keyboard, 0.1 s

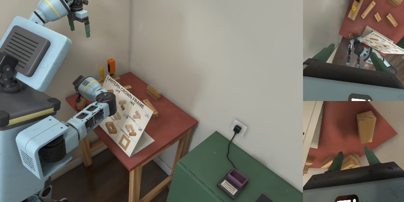R -339 992 1180, 3 86 50, -100 1 4, 64. L -347 554 1199, 2 100 3, 83 0 -56, 110. Base. Camera 1072, 5 65 76, 100 -8 0

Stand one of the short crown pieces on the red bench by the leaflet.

R> a7 f1 s9
